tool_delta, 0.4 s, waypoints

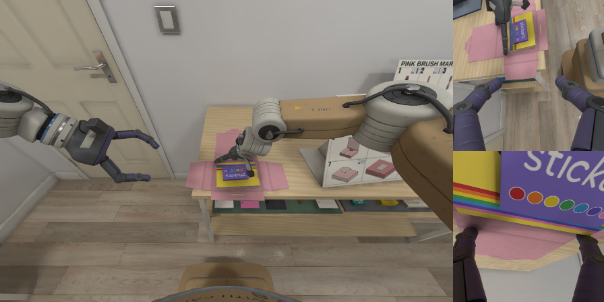R 34 454 402, -17 84 52, -96 -1 -30, 126, tips 0 -78 145, 0 75 146. L -196 293 249, 65 74 20, 0 26 -97, 73, tips 0 45 146, 0 -45 147. Base. Head 0 46. Camera 468, 0 72 69, 100 0 0

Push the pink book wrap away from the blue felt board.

R535539487500505499495t500511504i500497501 L500500500t500500500i500500500 B500500500 E501500
